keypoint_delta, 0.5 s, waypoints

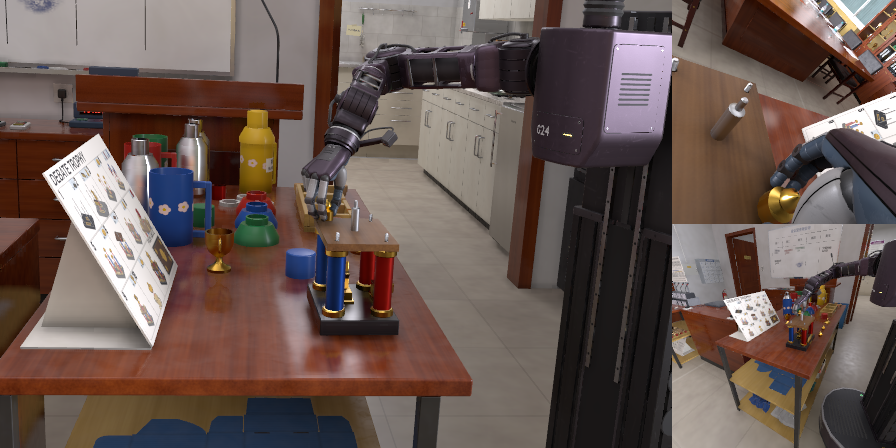R 0 316 1394, 0 100 1, -58 1 -82, 27, tips 11 19 104, 20 59 105, 4 59 105, -8 34 48, -18 34 43. Base. Camera 1245, 1 23 97, 100 -5 0

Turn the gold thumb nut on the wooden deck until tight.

R499500499458500512541500489t501499500i500500500m501499500r499499506l501499506 B500500500
